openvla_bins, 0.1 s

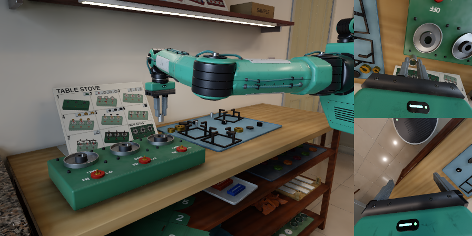R 775 -212 1204, 0 97 24, -100 2 -8, 110. L -64 -20 998, -1 97 24, -77 15 -62, 22. Base. Camera 381, 0 -97 -24

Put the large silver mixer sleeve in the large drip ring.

128 128 128 128 128 128 255 129 137 115 128 128 128 0 128 128 128
